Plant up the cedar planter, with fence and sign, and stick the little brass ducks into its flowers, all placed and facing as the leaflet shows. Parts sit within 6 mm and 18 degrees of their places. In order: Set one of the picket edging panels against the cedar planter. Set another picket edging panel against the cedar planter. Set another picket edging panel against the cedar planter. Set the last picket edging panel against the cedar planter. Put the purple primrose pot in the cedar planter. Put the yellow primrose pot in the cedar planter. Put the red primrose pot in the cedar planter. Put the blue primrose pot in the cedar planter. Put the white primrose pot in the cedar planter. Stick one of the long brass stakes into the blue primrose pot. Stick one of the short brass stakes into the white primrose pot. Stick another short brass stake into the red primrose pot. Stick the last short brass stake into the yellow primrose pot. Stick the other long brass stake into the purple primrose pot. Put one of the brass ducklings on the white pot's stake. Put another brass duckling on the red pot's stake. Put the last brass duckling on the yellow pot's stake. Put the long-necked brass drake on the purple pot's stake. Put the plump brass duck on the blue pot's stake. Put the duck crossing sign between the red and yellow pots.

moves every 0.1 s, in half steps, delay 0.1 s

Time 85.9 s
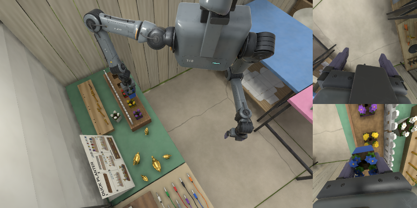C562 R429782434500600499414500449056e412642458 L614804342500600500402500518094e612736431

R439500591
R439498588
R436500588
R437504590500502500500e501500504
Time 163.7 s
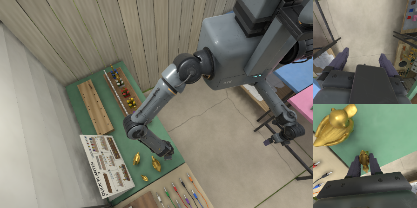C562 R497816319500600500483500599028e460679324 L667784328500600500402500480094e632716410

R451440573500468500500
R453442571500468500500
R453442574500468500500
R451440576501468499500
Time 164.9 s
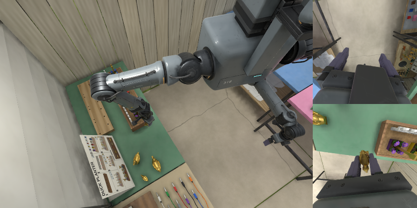C562 R465776368500600500421500562028e437637352 L667784328500600500402500480094e632716410

R453442574500468500500e499446513
R453442574500468500500e501456504
R449454576500466500500e501478499
R446468578500464500500e501506490
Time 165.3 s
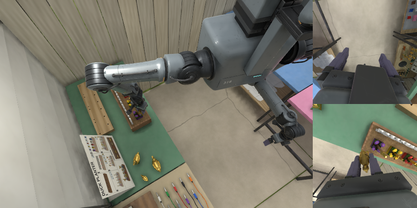C562 R454764385500600501408499540028e437628353 L667784328500600500402500480094e632716410

R446484581499464499500e500536489
R447496583500464500500e499552496
R446500584500464500500
R446504584500466500500
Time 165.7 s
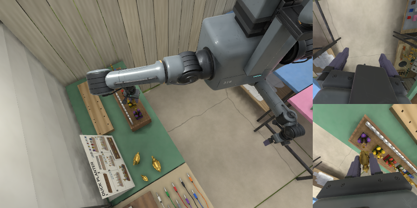C562 R442762403500600500401500513028e436638352 L667784328500600500402500480094e632716410

R446510584500466500500e502568533
R447518583500464500500e506574542
R444520588501464501500e511576552
R444524583500464503500e515572562
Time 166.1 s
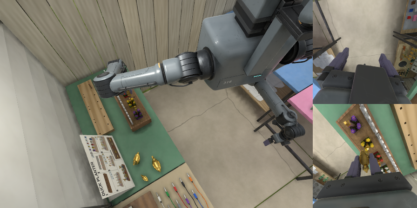C562 R430765422501600500401501485028e438654361 L667784328500600500402500480094e632716410

R444522583500464503500e518560576
R446522581500466500500e522550589
R449522578501468501500
R454524570500470503500
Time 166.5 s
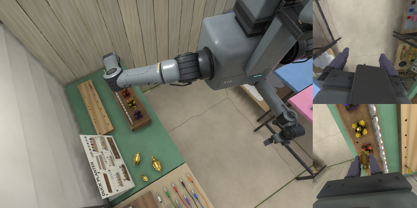C562 R419770440501600501409501460028e443666380 L667784328500600500402500480094e632716410

R471526544500480503500
R485524521500492503500
R492520503
R496512501
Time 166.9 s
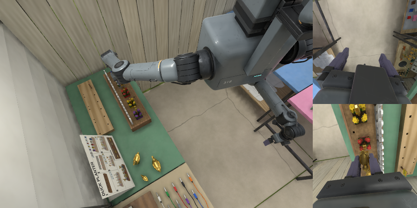C562 R415776446500600500413500451028e448670391 L667784328500600500402500480094e632716410

R499504501500500500500
hold
hold
hold
R505504486
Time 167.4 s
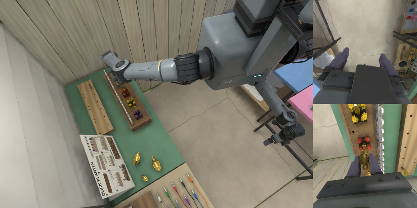C562 R415776446500600500413500451028e449671392 L667784328500600500402500480094e632716410

R511510474
R510514479499500499500
R504516496
R500516503
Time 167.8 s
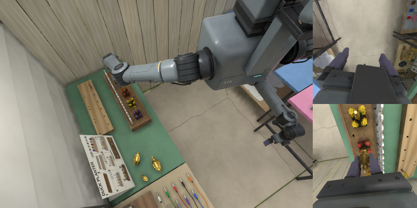C562 R416779443500600500413500451028e448672389 L667784328500600500402500480094e632716410

R500516500
R499518499
R499520501
R499514504
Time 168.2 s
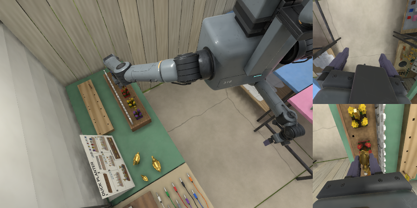C562 R416783443500600499413500451028e450674392 L667784328500600500402500480094e632716410

hold
R500500500
hold
hold
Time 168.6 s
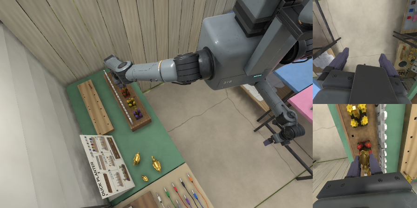C562 R416784443500600499413500451028e451674393 L667784328500600500402500480094e632716410

hold
R500500500500500500520
hold
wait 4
R500486500
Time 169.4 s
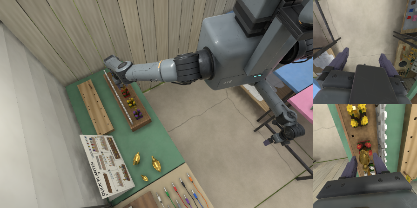C562 R416784443500600499413500451048e451674393 L667784328500600500402500480094e632716410

R500460500
R501438490
R508432472500498500500
R516448443500496500506
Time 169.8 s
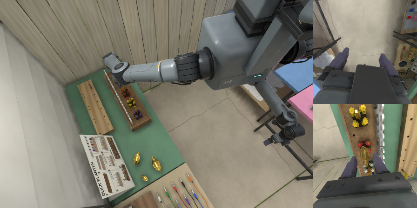C562 R417774442500600500413500451048e444667383 L667784328500600500402500480094e632716410

R523474416500494500500
R529492402500494500500
R530498398500494497500
R530496398500494497500
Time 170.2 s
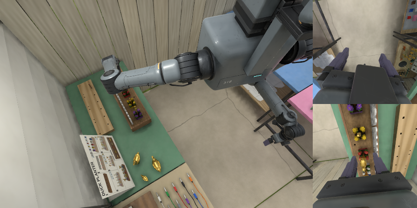C562 R422768423499600500415499447054e438655363 L667784328500600500402500480094e632716410

R530496398501494499500
R530496398501492499500
R530496398500492500500
R528498399500494500500
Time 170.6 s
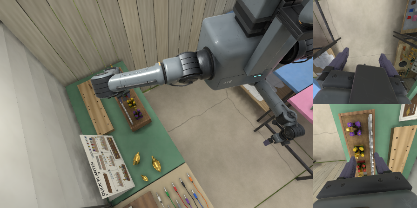C562 R428767401499600500418499443054e437639352 L667784328500600500402500480094e632716410

R528500399500494497500
R528506399500494497500
R527516401500494500500
R529526402500492500500
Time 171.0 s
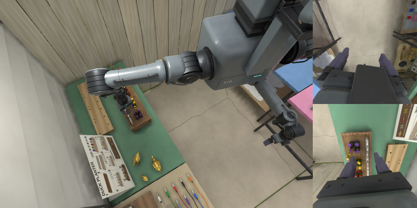C562 R434768378500600500421500439054e437629348 L667784328500600500402500480094e632716410

R527532404500492500500
R529534405500494500500
R527536406500494500500
R527536406501494501500
